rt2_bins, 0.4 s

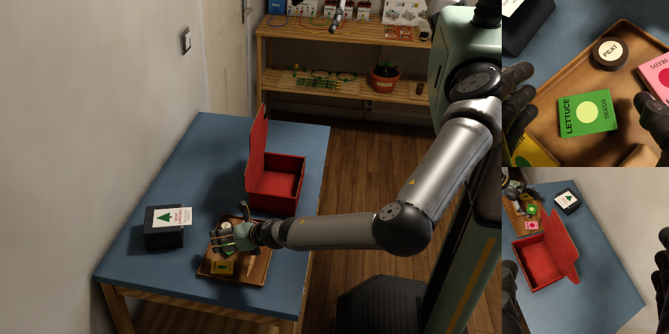R 475 -160 570, 59 55 -59, 81 -42 41, 126, tips 0 -75 145, 23 74 147, 0 74 147, -23 74 147. L 627 283 51, 63 -44 -64, -69 -70 -21, 93, tips 0 56 145, 23 -55 147, 0 -55 147, -23 -55 147. Base. Camera 363 1121 977, 19 -77 -61, -97 -23 -1

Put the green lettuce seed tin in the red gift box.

0 128 128 128 128 128 128 0 128 128 128 128 128 128 128 128 128 128 128 128 127 129 128 128 128 128 79 128 123 128 128 130 128 128 130 128 128 130 128 128 128 128
